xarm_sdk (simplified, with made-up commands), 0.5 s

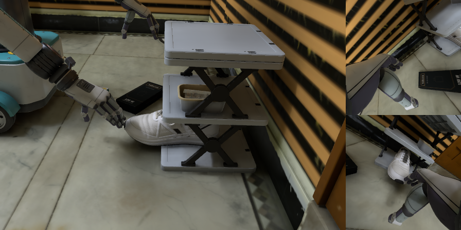R 336 -226 79, 17 8 -98, 96 -26 15, 93, tips 15 -10 122, 21 104 119, 4 105 122, -13 105 119, -28 101 99. L 419 108 228, 0 0 -100, -100 0 0, 93, tips 15 10 122, 21 -103 119, 4 -105 123, -13 -106 119, -28 -102 98. Camera 494 -940 528, 5 86 -52, 100 -3 5
right.set_servo_cartesian([335.5, -226.2, 78.9, 171.4, -7.0, 76.1])
right.set_gripper_position(850)
right.move_thumb(14.9, -10.3, 121.8)
right.move_index(21.4, 104.0, 118.9)
right.move_middle(3.7, 104.7, 122.4)
right.move_ring(-12.7, 105.4, 119.1)
right.move_little(-28.1, 101.3, 98.5)
left.set_servo_cartesian([418.8, 107.5, 228.1, 180.0, 0.0, -90.0])
left.set_gripper_position(850)
left.move_thumb(15.0, 9.7, 122.0)
left.move_index(21.3, -103.4, 119.1)
left.move_middle(4.0, -104.9, 122.9)
left.move_ring(-12.6, -105.6, 119.4)
left.move_little(-28.4, -101.5, 98.4)

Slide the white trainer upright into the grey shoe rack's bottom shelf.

right.set_servo_cartesian([331.9, -226.7, 45.3, 174.8, -0.3, 89.8])
right.move_thumb(14.8, -10.6, 122.0)
right.move_index(21.4, 104.0, 119.1)
right.move_ring(-12.9, 105.1, 119.8)
right.move_little(-28.1, 101.2, 98.6)
left.set_servo_cartesian([418.8, 107.5, 227.9, 180.0, 0.1, -90.0])
